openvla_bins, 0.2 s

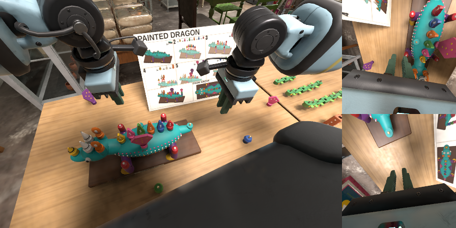R 160 -22 412, 1 61 80, -16 -78 60, 18. L -145 -48 374, -2 46 89, 15 88 -45, 17. Base. Camera 473, 0 -60 -80

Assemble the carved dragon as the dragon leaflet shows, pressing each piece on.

128 128 128 128 128 128 41 128 128 128 128 128 128 40 130 129 107
